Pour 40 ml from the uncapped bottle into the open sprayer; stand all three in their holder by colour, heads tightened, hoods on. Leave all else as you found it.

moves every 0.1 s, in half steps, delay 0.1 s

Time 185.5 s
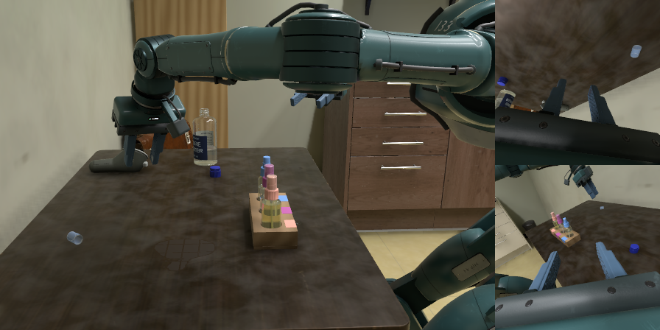C517 R533551549448526419416500554058e633520613 L449563465472587541414496450036e520510391

L430560421518464510500
L441558428513470508500
L458546447509478507500
L473532466507486505500
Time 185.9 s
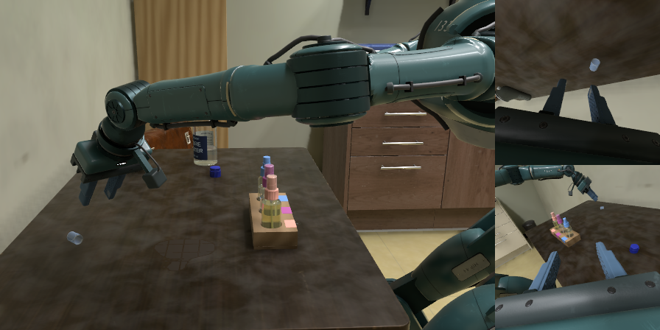C517 R533551549448526419416500554058e633520613 L434574449456579542430499428036e522517388

L488516484
L495508493500498502500
hold
hold
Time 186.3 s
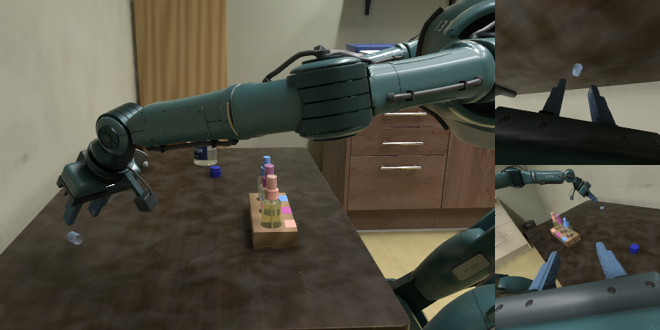C517 R533551549448526419416500554058e632520613 L430578444451577542435500424036e522520387

hold
hold
hold
hold
